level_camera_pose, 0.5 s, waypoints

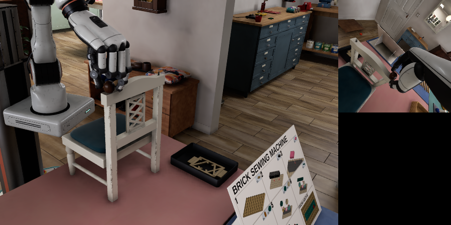R -147 315 818, 0 100 -1, 91 0 -41, 18, tips 15 39 177, 28 93 179, 9 63 106, -14 58 94, -30 57 84. Base. Camera 1460, 2 44 90, 100 -5 0
R463579454500600499591500459018t500500500i500500500m500500500r500500500l500500500 B500500500

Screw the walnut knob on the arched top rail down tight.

R463579454501600499591499459000t491517499i509484498l499500499
